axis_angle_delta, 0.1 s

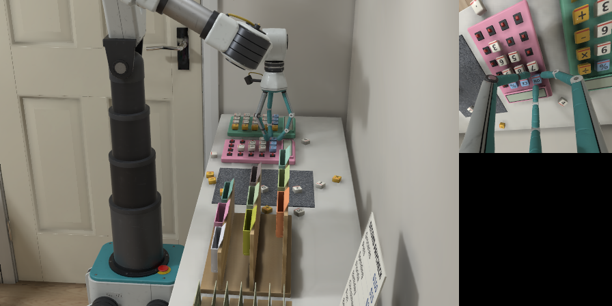R 426 79 42, 0 -14 -99, 73 67 -9, 28, tips 0 -20 200, 17 10 200, -18 11 200. Base. Camera 465 -1842 853, -8 91 -41, 100 9 0

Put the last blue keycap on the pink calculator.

position: 0.1 0.0 0.8; rotation: -0.81 0.08 -0.58 0.1; gripper: 2.8; thumb: 0.0 0.0 0.0; index: 0.0 0.0 0.0; middle: 0.0 0.0 0.0
base: 0.0 0.0 0.0
